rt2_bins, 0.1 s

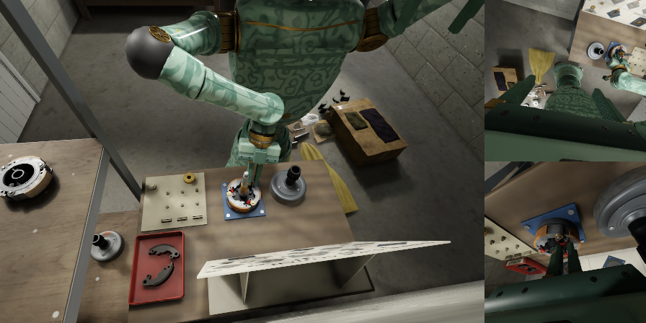R 453 -174 924, 48 -17 -86, 17 98 -10, 10. L 374 139 1322, 3 -1 -100, 0 -100 1, 110. Base. Camera 781 -285 1527, -55 12 -83, 14 99 6

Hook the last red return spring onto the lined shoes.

0 128 127 128 132 127 128 255 128 128 128 128 128 128 0 128 128 128
